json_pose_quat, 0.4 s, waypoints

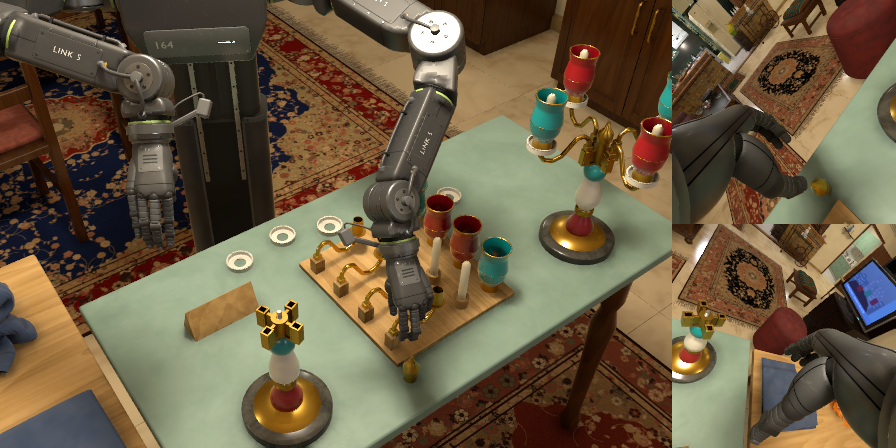R 575 -25 368, 0 0 -100, 100 0 0, 81, tips 13 -10 103, 18 89 104, 3 90 105, -11 90 102, -24 88 86. L 630 320 161, 0 0 -100, -98 -22 0, 42, tips 13 -12 105, 19 -66 105, 5 -67 105, -8 -33 55, -18 -33 50. Base. Camera 1412 151 1090, -74 6 -67, 9 100 -1
{"right": {"position": [0.575, -0.025, 0.368], "rotation": [0.000, -0.707, -0.707, 0.001], "gripper": 0.081, "thumb": [0.013, -0.010, 0.103], "index": [0.018, 0.089, 0.104], "middle": [0.003, 0.090, 0.105], "ring": [-0.011, 0.090, 0.102], "little": [-0.024, 0.088, 0.086]}, "left": {"position": [0.630, 0.320, 0.161], "rotation": [0.001, 0.780, -0.625, 0.001], "gripper": 0.042, "thumb": [0.013, -0.012, 0.105], "index": [0.019, -0.066, 0.105], "middle": [0.005, -0.067, 0.105], "ring": [-0.008, -0.033, 0.055], "little": [-0.018, -0.033, 0.050]}, "base": [0.000, 0.000, 0.000]}

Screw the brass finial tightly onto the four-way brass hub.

{"left": {"position": [0.625, 0.347, 0.072], "rotation": [-0.002, 0.790, -0.614, -0.001], "thumb": [0.013, -0.011, 0.104], "index": [0.019, -0.065, 0.105], "middle": [0.005, -0.066, 0.105]}}
